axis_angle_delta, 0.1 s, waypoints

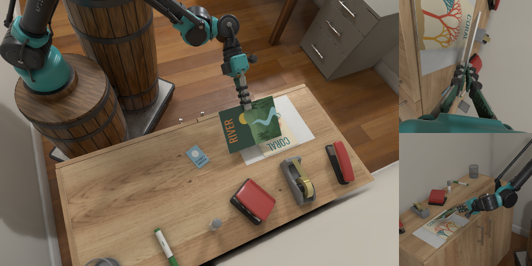R 103 737 106, 61 60 -52, 37 37 86, 2. Camera 604 706 782, -44 -10 -89, -37 92 9

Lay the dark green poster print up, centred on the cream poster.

position: -4.5 5.6 -0.7; rotation: -0.01 0.14 -0.99 3.8; gripper: 0.0
